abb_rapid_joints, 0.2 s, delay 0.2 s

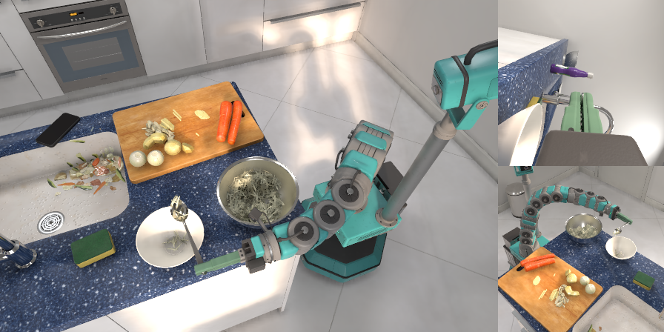R joints -39 6 -1 20 -96 14 5, 720 302 998, 100 -3 -1, 1 10 99, 1. Torso joints 211. Camera 711 583 1695, -21 -57 -79, -94 35 0
MoveAbsJ [-39.1,5.9,-1.2,20.0,-96.0,13.8,5.4], vmax, fine, tool0;
g_MoveTo 1.3;
Set_torso [211.2];

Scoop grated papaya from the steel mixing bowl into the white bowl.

MoveAbsJ [-38.1,6.2,0.9,18.4,-94.6,11.6,30.6], vmax, fine, tool0;
g_MoveTo 0.0;
